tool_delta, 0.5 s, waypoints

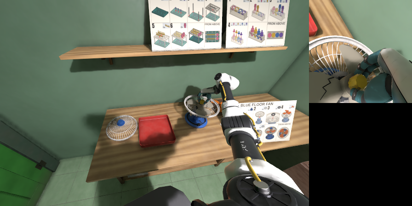R 366 492 619, 0 100 0, -65 0 76, 23, tips 16 27 124, 23 66 125, 6 66 125, -11 43 56, -22 42 51. Base. Camera 704, 0 63 77, 100 0 0

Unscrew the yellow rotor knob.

R498499500500500528510t500494500i500506500m500505500r500500500l501500500 B500500500
